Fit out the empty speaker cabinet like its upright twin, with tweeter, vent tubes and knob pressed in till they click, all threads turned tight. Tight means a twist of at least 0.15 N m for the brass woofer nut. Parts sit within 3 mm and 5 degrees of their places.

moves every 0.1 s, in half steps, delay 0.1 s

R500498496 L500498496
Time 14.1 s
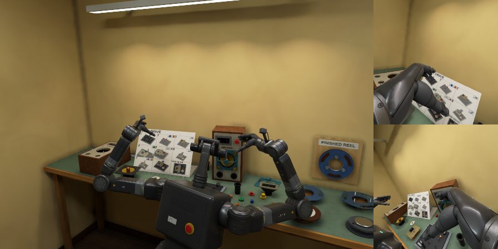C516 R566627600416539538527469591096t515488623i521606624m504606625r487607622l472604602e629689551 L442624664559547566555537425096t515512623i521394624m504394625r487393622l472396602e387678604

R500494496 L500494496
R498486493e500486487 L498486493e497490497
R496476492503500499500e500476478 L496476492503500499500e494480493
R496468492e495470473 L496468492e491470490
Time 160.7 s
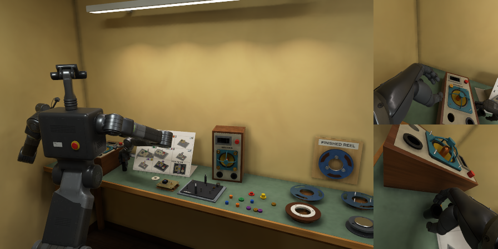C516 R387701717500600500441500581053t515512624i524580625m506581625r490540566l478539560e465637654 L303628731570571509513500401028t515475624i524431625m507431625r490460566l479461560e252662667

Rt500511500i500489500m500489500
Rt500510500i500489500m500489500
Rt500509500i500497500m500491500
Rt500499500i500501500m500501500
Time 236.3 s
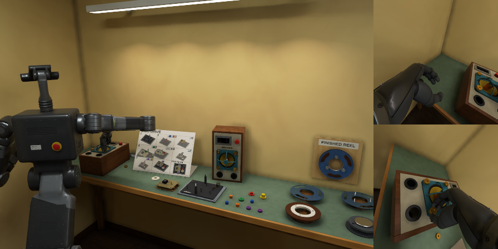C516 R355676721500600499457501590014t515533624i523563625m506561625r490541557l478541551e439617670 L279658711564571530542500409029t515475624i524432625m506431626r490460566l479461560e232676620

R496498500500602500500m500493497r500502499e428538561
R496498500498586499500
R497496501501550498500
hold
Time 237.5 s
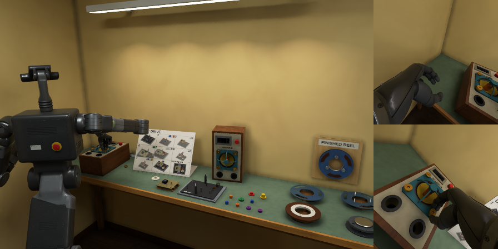C516 R354674721500600500507500600018t514530624i523564625m506562626r490543556l478541551e430623678 L279658711564571530542500409029t515475624i524432625m506431626r490460566l479461560e232676620

R503498497500400500500t500495500i500503500m500506500r500500503l501498503e548454456
R503500499500410500500t501496500r500498506l500498505
R501498503500420500500m500502500r500499504l500499504
R499498502499426502500t501500500r500498506l500500502
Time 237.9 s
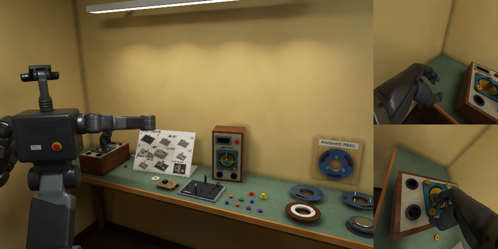C516 R355674721501600500440501580028t514525624i523568625m506568626r490542559l479540554e440614669 L280658711564571530542500409029t515475624i524432625m506431626r490460566l479461560e232676620

R499498502499426502500l501500502
R501500503500426500500r500498503
R499500502500428500500i500501500r500500502
R498498499500422500500l500500502e476524525
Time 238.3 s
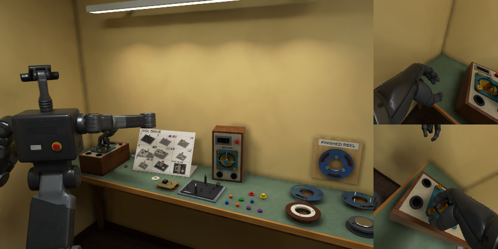C516 R355675721501600500408501538028t515525624i523568625m506568626r490540564l479539557e440612670 L279658711564571530542500409029t515475624i524432625m506431626r490460566l479461560e232676620

R498498499500410500500
R498500499500398500500r500500501l500500502
R496498500500390500500
R496498500500386500500
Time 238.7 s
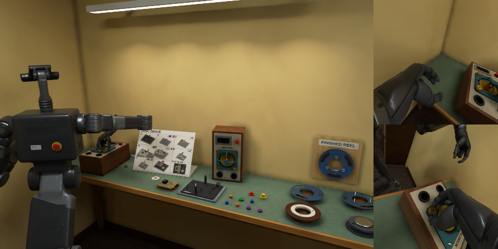C516 R355675721500600500403500476028t515525624i524569625m506568626r490541566l478539559e432616678 L280658711564571530542500409029t515475624i524432625m506431626r490460566l479461560e232676620

R497498501501388498500e417498563
R498498499501400498500t500504500i500497500m500495500e425484553
R501500498501440498500t500505500i500496500m500494500
R501504498t500505500i500496500m500494500
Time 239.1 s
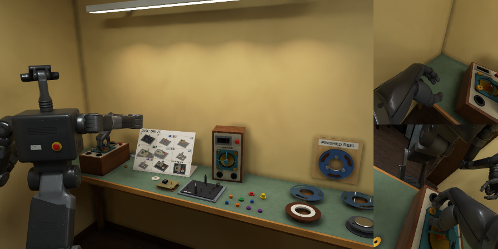C516 R355674722499600500449499414027t515526624i523568625m506568626r490540566l478539559e416617690 L279658711564571530542500409029t515475624i524432625m506431626r490460566l479461560e232676620

R503506497t500504500i500495500m500495500
R503504499t500504500i500501500m500500499
R502502501501502498500t500500499i500499500m500498499
R502502501501516498500t501506498i500497499m500495498r500500499l501500499
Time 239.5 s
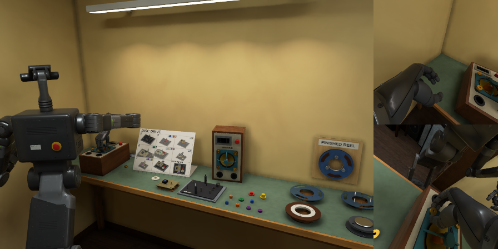C516 R355675721499600500457499410018t515531625i524564626m506563626r490540566l478539559e414617692 L279658711564571530542500409029t515475624i524432625m506431626r490460566l479461560e232676620

R503500499500554500500t501511496i499493498m499491497r500500497l501500497
R503498499502586501500t501514496i499492498m499490497e567500457
R504498500502602501500r500500497
R503498499501606503500r500500497l500500498
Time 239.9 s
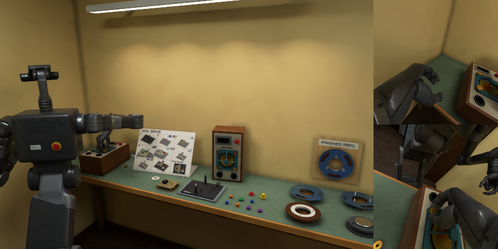C516 R355676721501600500423501436015t515533624i524563625m506562625r490540564l479539557e425617684 L279658711564571530542500409029t515475624i524432625m506431626r490460566l479461560e232676620

R503498499501604503500l501500498e570488439
R503498499499602502500r500500497l501501498
R501498498499594502500r500500497l500501498
R501498498501586503500
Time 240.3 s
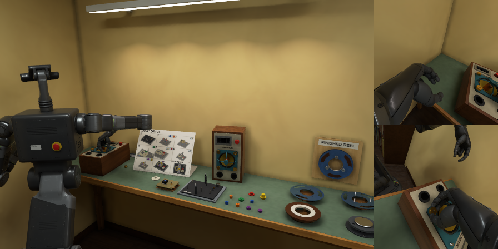C516 R355676721501600499400501504015t515533624i524564625m506562626r490540561l479540554e437614673 L279658711564571530542500409029t515475624i524432625m506431626r490460566l479461560e232676620

R499496497502580501500r500501497l500500498
R499498497500574500500
R499498497500574500500l500501498
R499498497500578500500
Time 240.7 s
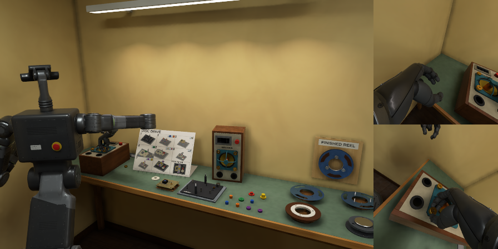C516 R355676721501600500414501552015t515533624i524563625m506562626r490541558l479540552e441613669 L279658711564571530542500409029t515475624i524432625m506431626r490460566l479461560e232676620

R496498499500580500500r499501499
R496498500501586503500
R497498501502596501500
R497498501500602500500t502513496r500501499
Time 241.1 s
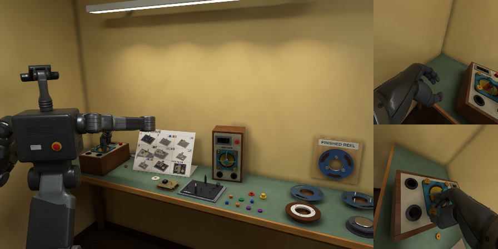C516 R355676721500600500457500590015t515533624i524563625m506562626r490542557l478541551e439618670 L279658711564571530542500409029t515475624i524432625m506431626r490460566l479461560e232676620

R497498503500604500500
R497498503500590500500e428534554
R497498501501550498500
hold
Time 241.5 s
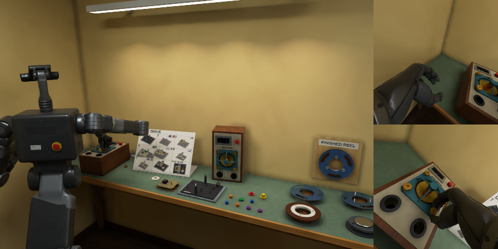C516 R355676721499600500526500597014t514532624i524562625m506561626r490542556l478541551e426626680 L279658711564571530542500409029t515475624i524432625m506431626r490460566l479461560e232676620

hold
R499498502498500499500
hold
Rt504512496m500494497
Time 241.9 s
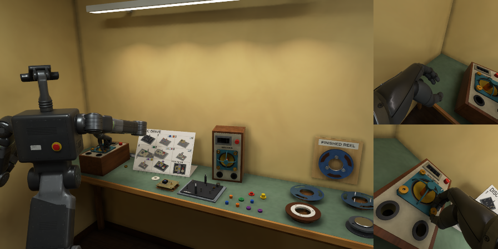C516 R355676721500600500533500594014t514532624i524562625m506561626r490542556l478541551e424627682 L279658711564571530542500409029t515475624i524432625m506431626r490460566l479461560e232676620

R499496502t502508498i499497499m500496498
R499494502t500501500i500499500m500499500
R500492500500494500500t500499500i500501500m500501500
R500492500500480500500t500499500i500502500m500501500
R500494500500456500500t500499500i500503500m500502500
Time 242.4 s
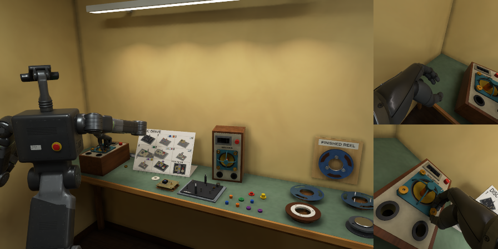C516 R355675721500600500532500595017t513530624i524562625m506562626r490542556l478541551e425626682 L279658711564571530542500409029t515475624i524432625m506431626r490460566l479461560e232676620

R501496498500424500500t500498500i500503500m500503500
R503498497500400500500t501496500i500504500m500506500r500499502l500499502e570456443
R503500497500394500500t501496500r500499504l500499503
R503500499500400500500r500497505l501497504e542452462
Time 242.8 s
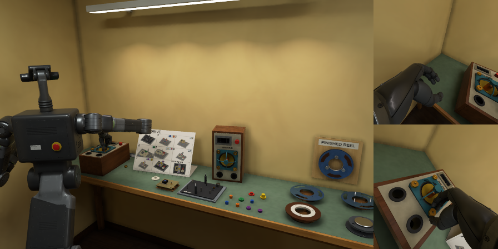C516 R355675721501600500482501598023t514528624i524566625m506565626r490542556l478541551e435621674 L279658711564571530542500409029t515475624i524432625m506431626r490460566l479461560e232676620

R500498500499412502500t501499500i500501500m501501499r500499506l501499505
R501496503499422502500r500500504
R501500503500428500500r500501503l500500503
R499500502502428501500r500500502
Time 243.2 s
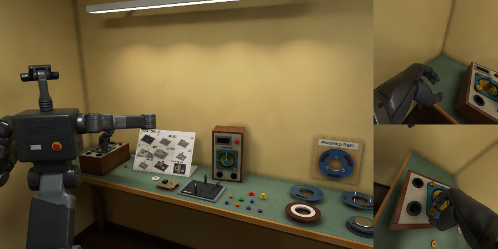C516 R355674721501600499426501567028t515525624i524568625m506569625r490540563l479539557e441613669 L279658711564571530542500409029t515475624i524432625m506431626r490460566l479461560e232676620

R499498502500426500500r500500502l500500502
R499498502500426500500
R497498501500416500500r500500501e467534532
R498500499500400500500
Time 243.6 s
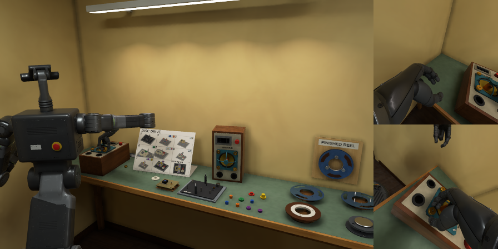C516 R355674721501600500401501513028t515525624i524568625m507569625r490541565l478539559e437615674 L279658711564571530542500409029t515475624i524432625m506431626r490460566l479461560e232676620

R498500499500392500500
R497498501500388500500
R496498500500386500500
R496498499501386498500t500501500e414488564
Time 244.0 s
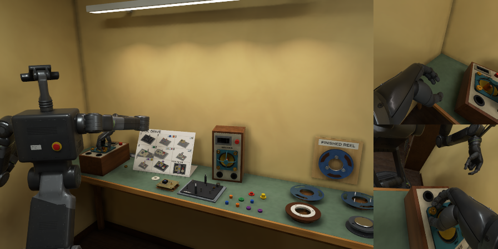C516 R355675721500600500415500448028t515525624i524568625m507569625r490540566l478539560e427619683 L279658711564571530542500409029t515475624i524432625m506431626r490460566l479461560e232676620

R498500499501418498500t500505500i500496500m500494500
R500502500501462498500m500491500
R503504499t500505500i500496500m500496500
R503504497t500504500i500501500m500498500
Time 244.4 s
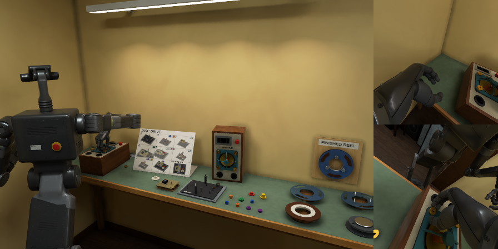C516 R354675722499600500457499410021t515529624i524566625m507564625r490540566l478539560e414617691 L279659711564571530542500409029t515475624i524432625m506431626r490460566l479461560e232676620

R503502499501502498500t500504500m500501500
R502502501501506498500t500500499i499499500m500499500
R502500501501534498500t501505498i499495499m500496499r500500499l501500499
R503500499500572500500t501511496i499492498m499493497r500500497l501500497e556498465
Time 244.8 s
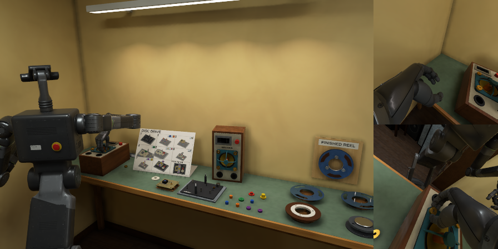C516 R355676722500600500456500410018t515532624i524566625m507564625r490540566l478539560e414618691 L279658711564571530542500409029t515475624i524432625m506431626r490460566l479461560e232676620

R503498497502596501500t501513496i499491498m499492497
R503498497502602501500r500500497
R503496497501606503500m500494498r500500497l501500498
R503496499499604502500t503512497l501500498e568484438
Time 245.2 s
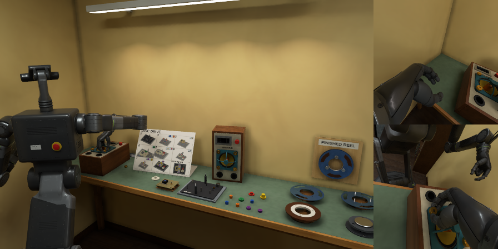C516 R355676721501600500412501452014t514534623i524564625m506562625r490540563l479539557e427618682 L279658711564571530542500409029t515475624i524432625m506431626r490460566l479461560e232676620

R501496498499598502500r500500497l500500498
R501496498501588503500r500500497l500500498
R499496497501582503500
R499496497502576501500t503510497m500495498r500501497l500501498
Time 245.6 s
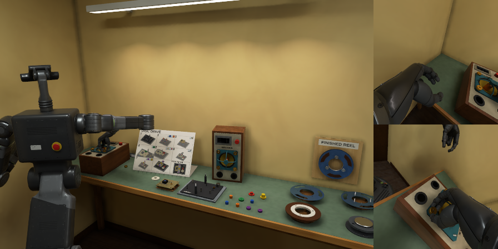C516 R355676721501600499402501520014t514534624i524564626m506562625r490540560l479539554e438615672 L279658711564571530542500409029t515475624i524432625m506431626r490460566l479461560e232676620

R497498497500574500500t502508497i499493498l500501498
R497498497499574502500
R496498499499580502500t503511497r499501499l500501499
R496496499500582500500t503513496i498493498m500494498
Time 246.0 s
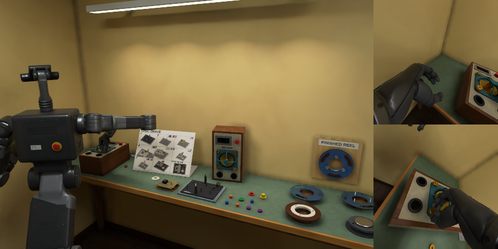C516 R355676721500600500427500568014t514534623i524564625m506562625r490541557l479540552e441615668 L279658711564571530542500409029t515475624i524432625m506431626r490460566l479461560e232676620

R496496499500590500500r499502499l500501499
R496498500500598500500t504514496i498491498m500493498
R496498500500604500500
R495496502501604498500
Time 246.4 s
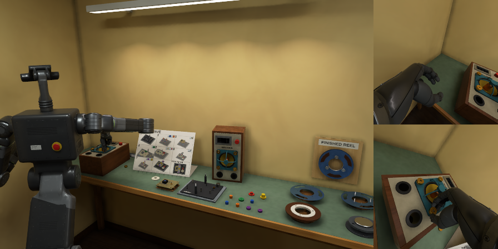C516 R355676721499600499482501598014t514534624i523564625m506561625r490543556l478541551e435622673 L280658711564571530542500409029t515475624i524432625m506431626r490460566l479461560e232676620

R497498501501570498500e442526542
R497498501
hold
hold
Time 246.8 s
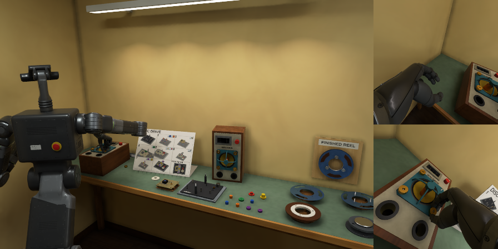C516 R355676721499600501533500595014t514532624i523563626m506560625r490543556l478541551e425628681 L279658711564571530542500409029t515475624i524432625m506431626r490460566l479461560e232676620

R497494501t502509498i499496499m500497499
R497492501498498499500t500502500i500499500m500499500
R497492501498486499500t500499500i500501500m500501500
R497492501500466500500t500499500i500501500m500501500
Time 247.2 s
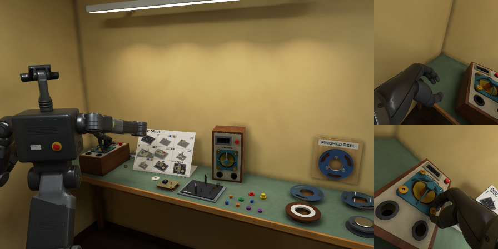C516 R355675721500600500532500595015t514532624i523563626m506561626r490543556l478541551e425627681 L279658711564571530542500409029t515475624i524432625m506431626r490460566l479461560e232676620

R500494500501432498500t500499499i500502499m500502499
R503498499499404497500t501498500i500503500m500503500
R503500497500394500500t501495500i500505500m500507500r500499502l500499502e566454443
R503500499500398500500m500505500r500499504l500499503e550448459
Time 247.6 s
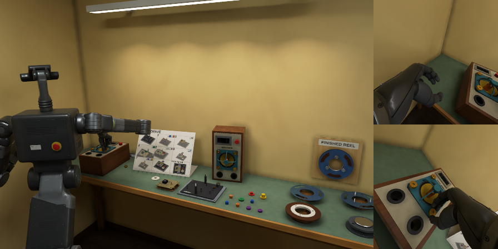C516 R354675721501600500478501598021t514529624i523566625m506564625r490543556l478541551e437620672 L279658711564571530542500409029t515475624i524432625m506431626r490460566l479461560e232676620

R502498501500408500500i500502500r501497505l501497504
R501498503499416502500r500499506l501499505
R501498503499424502500r500500504
R501498503500426500500r500500504l500500503
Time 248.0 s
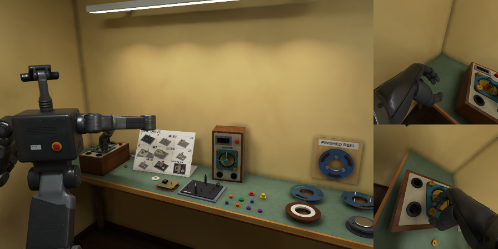C516 R355675721501600500428501569028t515525624i523569626m506568625r490540561l478539555e441614668 L279658711564571530542500409029t515475624i524432625m506431626r490460566l479461560e232676620

R499498502500426500500r500500502
R499500502500424500500r500500502l500500502
R499500502500416500500r500500502
R498498499500406500500l501500501
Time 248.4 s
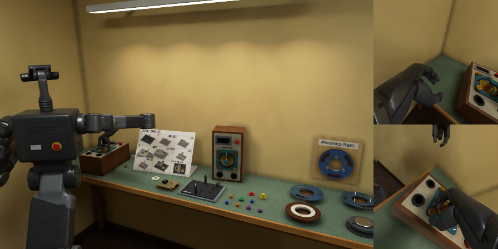C516 R355675721500600500401500515028t515525624i523569626m506568625r490541565l478539559e437614673 L279658711564571530542500409029t515475624i524432625m506431626r490460566l479461560e232676620

R496498499500396500500
R496498499500390500500
R497500501500386500500
R497498501501386498500e412496565
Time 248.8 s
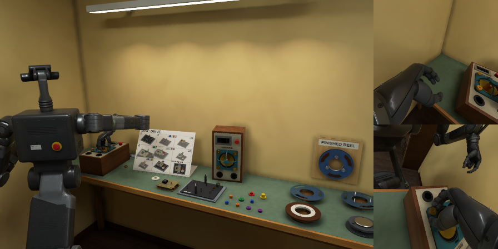C516 R355675721500600500413500451028t515525624i523569626m506568625r490541566l479539559e427617682 L279658711564571530542500409029t515475624i524432625m506431626r490460566l479461560e232676620

R498500499501410498500t500505500i500494500m500495500
R498500499501456498500
R501504498501488498500t500505500i500494500m500495500
R503504497t500505500i500499500m500495500
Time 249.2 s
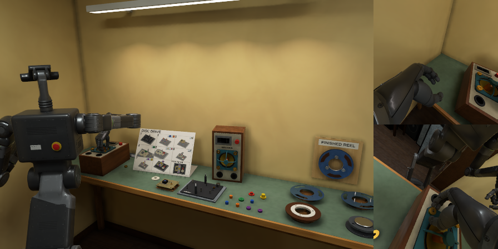C516 R354675722499600499457499410022t515528624i524565626m506565625r490541566l479539559e414617691 L279659711564571530542500409029t515475624i524432625m506431626r490460566l479461560e232676620

Rt500504500m500499500
R502502501501504498500t500502499i500496499m500499499
R502500501501526498500t501508497i499492498m500496498r500500498l500500498
R503500499500564500500t502513496i499490497m499492497r500500497
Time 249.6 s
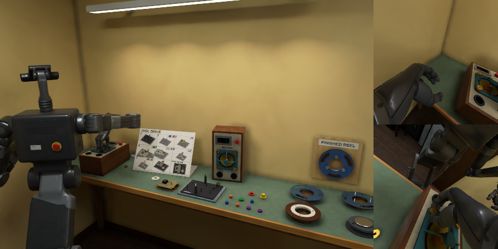C516 R355675721500600500456500410017t515532625i524564626m506564626r490541566l479539559e414617691 L279658711564571530542500409029t515475624i524432625m506431626r490460566l479461560e232676620

R503500499501592503500t502514496i498490497m499491497l501500497e571500452
R504498500501604503500r500500497
R503498499500606500500r500500497l501501497
R503498499500608500500i499490497
